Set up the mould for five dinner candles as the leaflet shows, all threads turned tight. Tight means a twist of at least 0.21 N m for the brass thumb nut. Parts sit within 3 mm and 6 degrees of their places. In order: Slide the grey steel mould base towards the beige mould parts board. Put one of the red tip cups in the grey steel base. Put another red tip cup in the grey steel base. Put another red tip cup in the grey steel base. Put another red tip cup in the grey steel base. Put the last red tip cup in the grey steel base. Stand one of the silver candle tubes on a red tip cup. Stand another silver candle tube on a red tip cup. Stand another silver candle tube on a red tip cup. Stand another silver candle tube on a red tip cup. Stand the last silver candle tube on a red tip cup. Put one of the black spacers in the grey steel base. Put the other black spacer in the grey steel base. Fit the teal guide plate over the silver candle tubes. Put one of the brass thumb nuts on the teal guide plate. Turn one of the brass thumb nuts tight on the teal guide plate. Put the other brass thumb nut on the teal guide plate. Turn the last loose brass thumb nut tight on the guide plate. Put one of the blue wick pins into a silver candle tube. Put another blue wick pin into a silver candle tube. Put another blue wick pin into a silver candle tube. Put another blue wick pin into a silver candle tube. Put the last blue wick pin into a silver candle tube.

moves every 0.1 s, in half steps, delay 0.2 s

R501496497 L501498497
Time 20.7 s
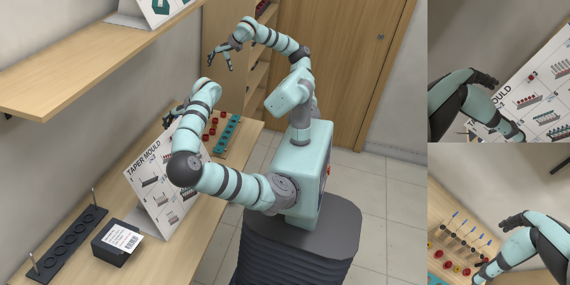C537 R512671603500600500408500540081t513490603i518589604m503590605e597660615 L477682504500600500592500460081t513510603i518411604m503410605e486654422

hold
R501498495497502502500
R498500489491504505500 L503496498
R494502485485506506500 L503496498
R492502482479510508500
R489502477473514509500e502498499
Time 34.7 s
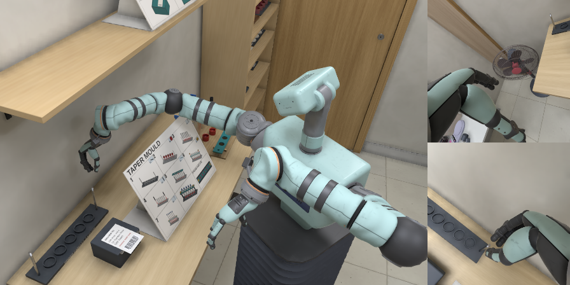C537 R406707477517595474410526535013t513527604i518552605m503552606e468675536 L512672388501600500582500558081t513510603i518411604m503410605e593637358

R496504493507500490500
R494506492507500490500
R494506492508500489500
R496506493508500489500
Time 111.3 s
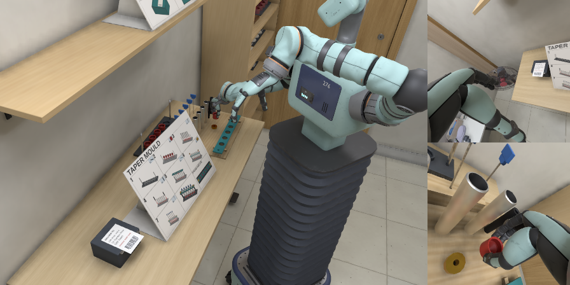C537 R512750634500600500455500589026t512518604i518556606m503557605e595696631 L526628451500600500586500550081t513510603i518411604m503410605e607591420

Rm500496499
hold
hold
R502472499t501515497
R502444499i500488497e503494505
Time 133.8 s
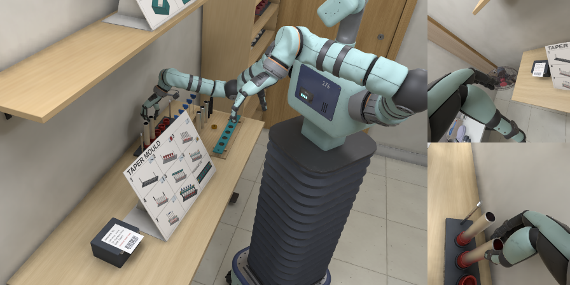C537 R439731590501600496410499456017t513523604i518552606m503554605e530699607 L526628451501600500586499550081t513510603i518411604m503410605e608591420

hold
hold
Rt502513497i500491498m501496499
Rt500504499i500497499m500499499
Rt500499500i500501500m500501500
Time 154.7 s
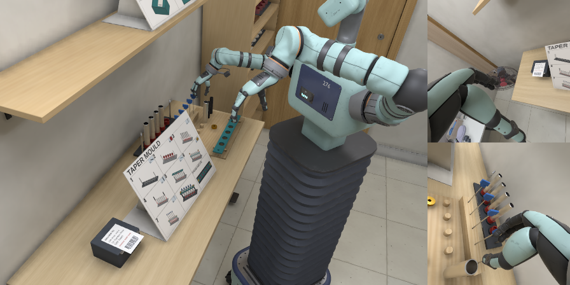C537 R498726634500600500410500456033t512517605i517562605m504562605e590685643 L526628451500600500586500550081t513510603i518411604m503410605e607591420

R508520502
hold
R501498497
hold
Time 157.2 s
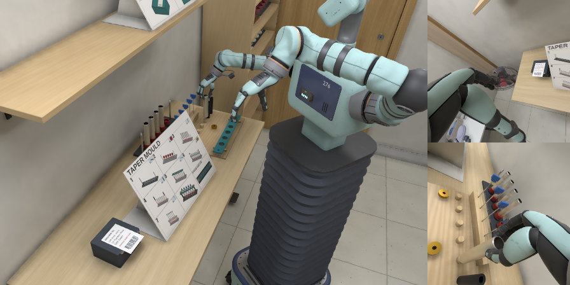C537 R500727635501600500410501456018t513526604i518556605m503556605e592684643 L526628451500600500586500550081t513510603i518411604m503410605e607591420

hold
R501496497
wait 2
R501472497501504502500
R499444498501508502500
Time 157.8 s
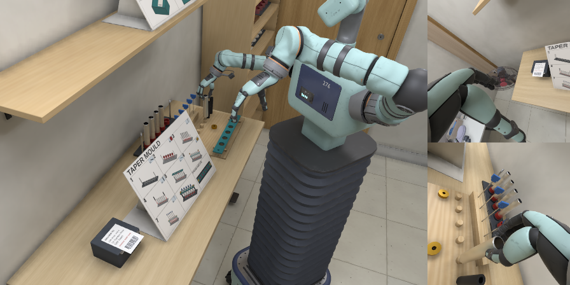C537 R500726634501600500410501456018t513526604i518556605m503556605e591685643 L526628451500600500586500550081t513510603i518411604m503410605e607591420

R496420498498512501500
R489402493498516501500e492452530
R477398488501518502500e476452530
R461402486501520502500
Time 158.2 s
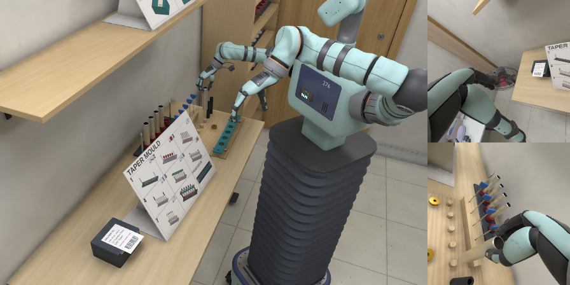C537 R498710634500600500407500464018t513526604i518556605m503556605e591676648 L526628451500600500586500550081t513510603i518411604m503410605e607591420

R443420482499516503500
R425444479499512503500
R410476476501510502500
R403508478502508503500
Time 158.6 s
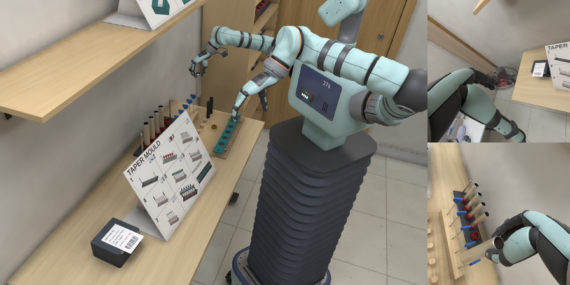C537 R485693630499600500403499476018t513526604i518556605m503556605e577665654 L526628451500600500586500550081t513510603i518411604m503410605e607591420

R406536481500502504500m500493497
R415556485500498504500e425534475
R427570490502496503500e437548467
R440582493502492503500
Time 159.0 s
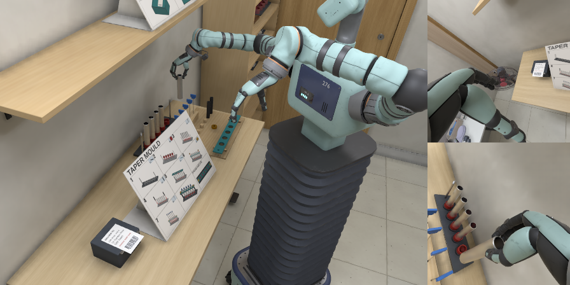C537 R464701626497600501402498479018t513525604i518556605m503556605e558667651 L525628451501600500586500550081t513510603i518411604m503410605e608591420

R456588496500490504500
R470588497500492504500
R486574496
R498554497501496502500
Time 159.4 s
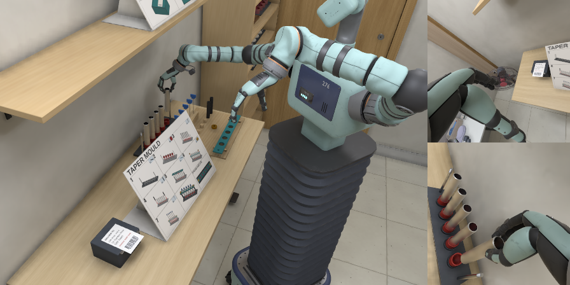C537 R453720626496600501404496473018t513525604i518556605m503555605e549677644 L525628451501600500586500550081t513510603i518411604m503410605e608591420

R503528498
R503506498t501512497i499492498m501494498
Rt501510497i499493498m501495498
hold
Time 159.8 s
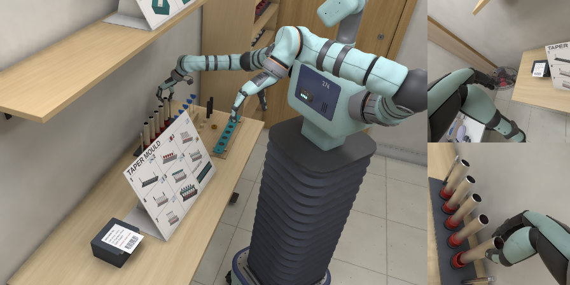C537 R452727625495600501404496471018t513525604i518556605m503555605e548681641 L526628451501600500586500550081t513510603i518411604m503410605e608591420

hold
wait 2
R504496500t501512497
Rt501513497
hold
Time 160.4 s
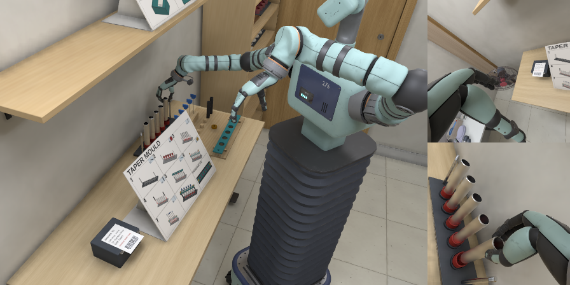C537 R452728625495600501404496471019t513524604i517556605m504555605e549681641 L525628451501600500586499550081t513510603i518411604m503410605e608591420

Rt501513496
Ri499492498
R503496501499500498500t501514496
R503496501498500497500
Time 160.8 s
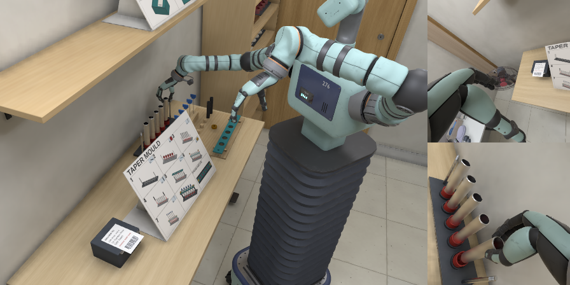C537 R452728625495600501404496471018t513525604i517556605m504555605e549681641 L526628451501600500586500550081t513510603i518411604m503410605e608591420

R502496499499500494500
R502494499499500494500t501515495m500494498
R502494499498500497500i500491497
R502496499
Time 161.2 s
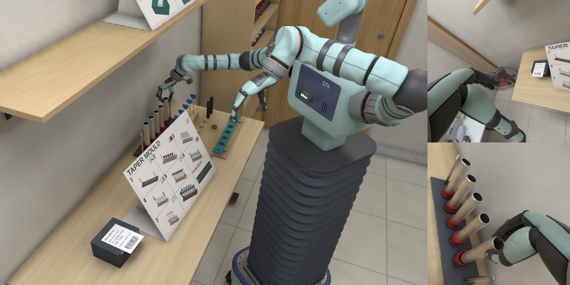C537 R452727626499600500404499472018t513525604i517556605m504555605e547680641 L526628451501600500586500550081t513510603i518411604m503410605e608591420

Ri500490497
Rt501515495
hold
R502498499
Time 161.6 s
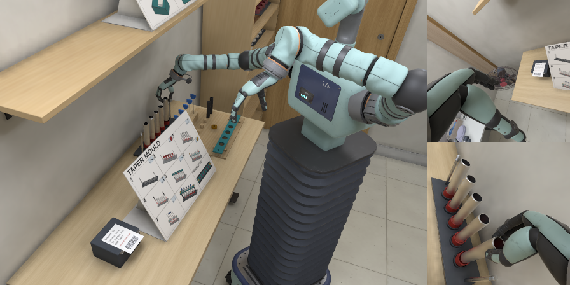C537 R452728625500600499404500472018t512525604i517556605m503555605e547680641 L526628451501600500586499550081t513510603i518411604m503410605e608591420

R502502499
R503506498
R504506500
R504506500
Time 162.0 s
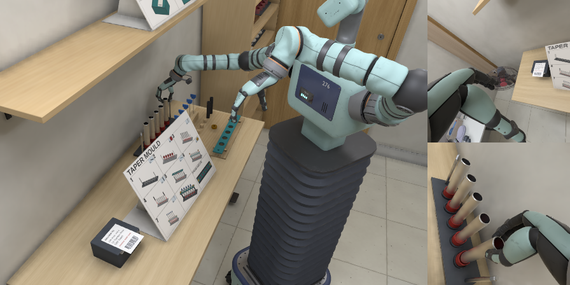C537 R452729625500600499404500472018t512525604i517556605m503555605e546681640 L526628451501600500586500550081t513510603i518411604m503410605e608591420

R503506498
R502504499
R502500499
R503498498
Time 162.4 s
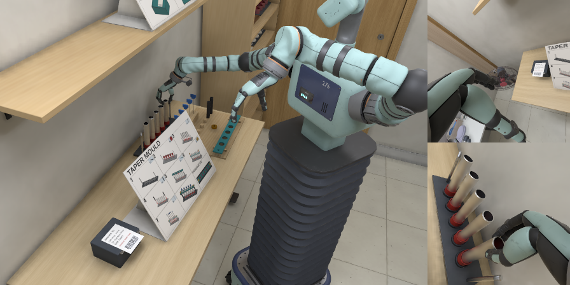C537 R452731625500600499404500471018t512525604i517556605m503555605e546682640 L526628451501600500586500550081t513510603i518411604m503410605e608591420

hold
R503496501
hold
hold
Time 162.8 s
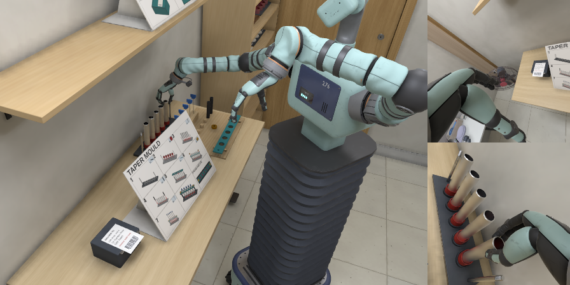C537 R452731625500600499404500472018t512525604i517556605m503555605e547682640 L526628451501600500586499550081t513510603i518411604m503410605e608591420

Rt500508498i500495499m500497499
Rt500501500i500499500m500499500
Rt500499500i500501500m500501500
Rt500499500i500502500m500502500
Rt500498500i500502500m500503500
Rt500498500i500503500m500503500
Rt500497500i500503500m500503500
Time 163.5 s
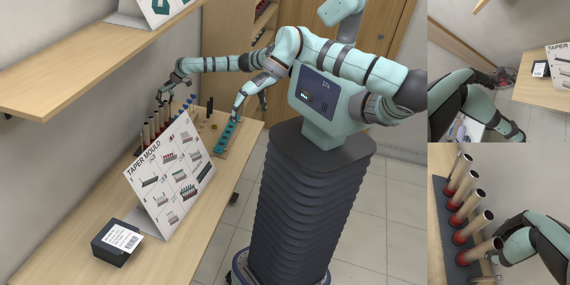C537 R452731626500600499404500472023t512522605i517558605m503558605e546682640 L526628450501600500586500550081t513510603i518411604m503410605e608591420

Rt500496500
Ri500501500
Rm500501500
R503490498
R503482498t501499500
R502474499502500499500
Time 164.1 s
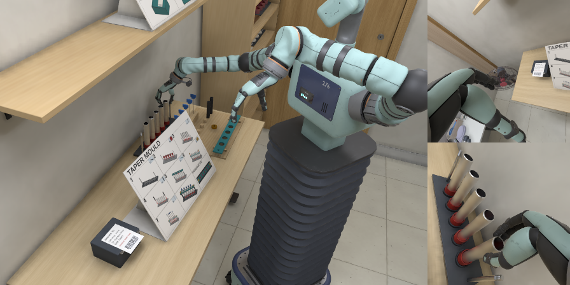C537 R452731625500600499404500471030t512518605i517561605m503561605e547682640 L526628451501600500586499550081t513510603i518411604m503410605e608591420

R503472501
R504476500
hold
hold
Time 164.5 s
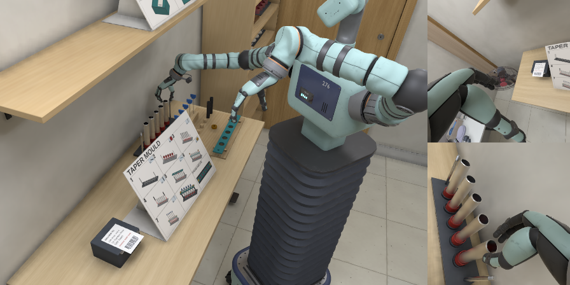C537 R452726626500600500404500472031t513518605i517561605m503561605e546679641 L526628451501600500586499550081t513510603i518411604m503410605e608591420

hold
R502496499e501522486
Re500552465
Re497566448
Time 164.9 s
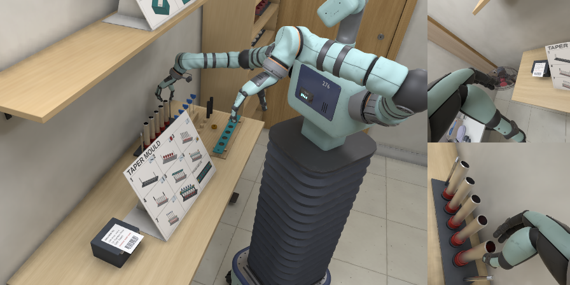C537 R452726625500600500404500471031t513518605i517561605m503561605e546681640 L526628451501600500586500550081t513510603i518411604m503410605e608591420

R502496499e492566440
Re487558434
Re484548437
R504496500
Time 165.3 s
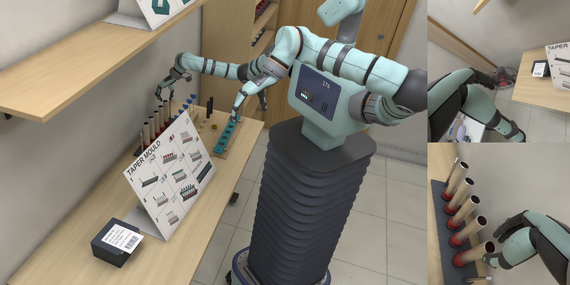C537 R452726625500600499404500471031t513518605i517561605m503561605e545695628 L526628450501600500586499550081t513510603i518411604m503410605e608591420

R504498500
hold
hold
hold
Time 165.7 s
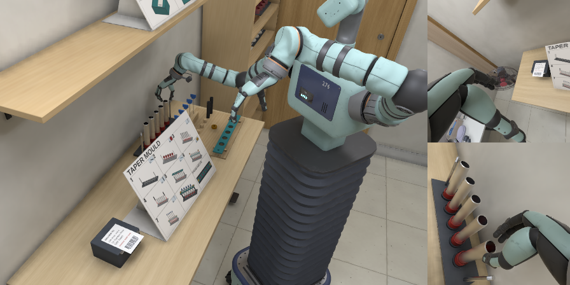C537 R452726625500600500404500471031t513518605i517561605m503561605e544698624 L526628450501600500586500550081t513510603i518411604m503410605e608591420

R523484503500502500500t500502500
R546472508500506500500t500508499i500497500m500498500e539510512
R571468514500512500500t500502500i501500500m500499500e562512515
R589468522500516500500t500507498i500496499m500497499e579510521
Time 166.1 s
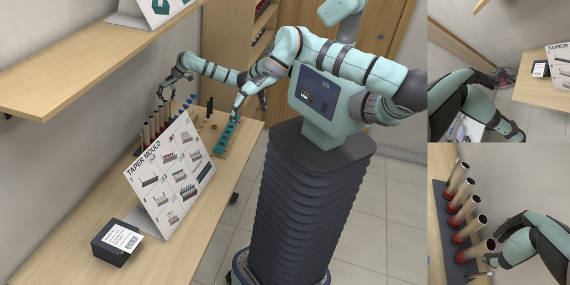C537 R457723626500600500404500473028t513520605i517560605m503561605e548699625 L525628450501600500586499550081t513510603i518411604m503410605e608591420

R600470527498518501500t500497500i500500501m500499500e588506523
R602476531498516501500e593504520
R602486535500512500500i500501501e593500513
R599498539499508498500e593500504
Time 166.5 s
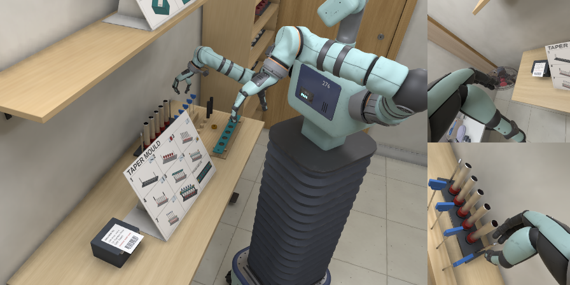C537 R477717632499600500401499486025t513521604i518559606m503559605e567700629 L526628451501600500586499550081t513510603i518411604m503410605e608591420

R593518540e588502492
R584540541e578508480
R564560534e555514468
R541572522502498499500e532520463
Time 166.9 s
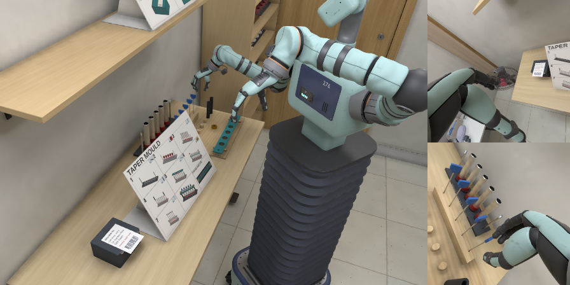C537 R499724643499600499401499489027t513519604i518559606m503559605e587701628 L526628451501600500586500550081t513510603i518411604m503410605e607591420

R521562513e514518469
R509546504
R503524501
hold
